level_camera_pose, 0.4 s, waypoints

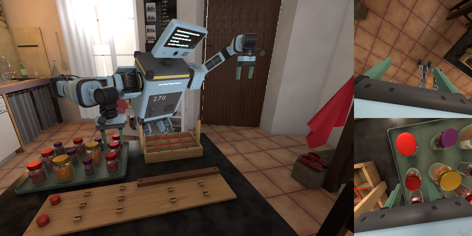R -281 333 626, -1 100 1, -95 0 -30, 56. L 419 93 1022, 0 100 0, -84 0 -55, 110. Base. Camera 1172, 0 33 94, 100 1 0
R430583406499600501405500470056 L605523505500600500416500445110 B500500500

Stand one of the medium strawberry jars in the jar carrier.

R430586406499600501405499470014
